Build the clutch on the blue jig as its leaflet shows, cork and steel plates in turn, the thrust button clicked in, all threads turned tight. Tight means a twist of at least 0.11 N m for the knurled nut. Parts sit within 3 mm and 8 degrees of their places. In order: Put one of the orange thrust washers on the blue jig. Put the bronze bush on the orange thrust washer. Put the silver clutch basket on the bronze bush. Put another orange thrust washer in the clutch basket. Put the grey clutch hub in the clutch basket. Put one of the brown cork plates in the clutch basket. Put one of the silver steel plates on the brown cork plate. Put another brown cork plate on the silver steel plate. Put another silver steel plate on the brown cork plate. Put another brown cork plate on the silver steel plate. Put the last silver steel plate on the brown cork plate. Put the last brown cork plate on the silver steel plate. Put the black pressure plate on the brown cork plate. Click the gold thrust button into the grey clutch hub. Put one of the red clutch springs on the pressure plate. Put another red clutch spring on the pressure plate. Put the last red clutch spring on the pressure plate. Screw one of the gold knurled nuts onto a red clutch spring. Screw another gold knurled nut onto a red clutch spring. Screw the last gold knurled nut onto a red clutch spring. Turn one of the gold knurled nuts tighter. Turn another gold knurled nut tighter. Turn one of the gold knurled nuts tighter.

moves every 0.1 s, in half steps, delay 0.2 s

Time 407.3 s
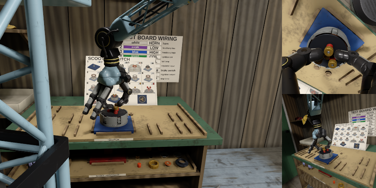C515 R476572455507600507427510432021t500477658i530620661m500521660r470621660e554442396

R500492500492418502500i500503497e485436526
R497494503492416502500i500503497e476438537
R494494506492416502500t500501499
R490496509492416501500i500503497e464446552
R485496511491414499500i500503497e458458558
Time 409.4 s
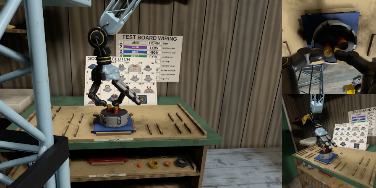C515 R470572460511599500599489502020t500477658i530623659m500521660r470625657e524409434

Rm500495500
Rt500499500m500495500
Rt500499500m500499500
Rt500503498i500501499m500495497r500499501
R500500500500502500500i500500499r500497502
R499500498499508498500i500499500r500497503
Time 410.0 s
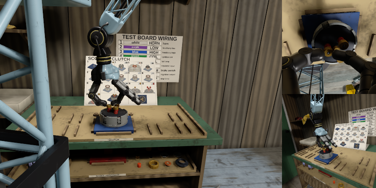C515 R470572460511599500599489502014t500479658i530622660m500516661r470625657e524408434

R499500498499516498500t500504498m500495497r500497502
R500500500500524500500t500505498i500501499m500494497r500494504
R500500500500532500500m500493497r500495504
R502500499500536500500t500506497i500503498m500492496r500494505e514516491
R500500500500538500500
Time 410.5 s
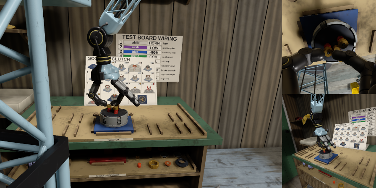C515 R469572460512599499599488492013t500479658i530616665m500516660r470619661e524409434

R500500500500538500500t500507497i500502498m500490495r500495504
R502500499500538500500
R500500500500538500500t500508496i500498501m500489494r500498501
R500500500500538500500i500495504m500488494e515516489
R500500500500538500500t500509496i500493505m500487493r500499501
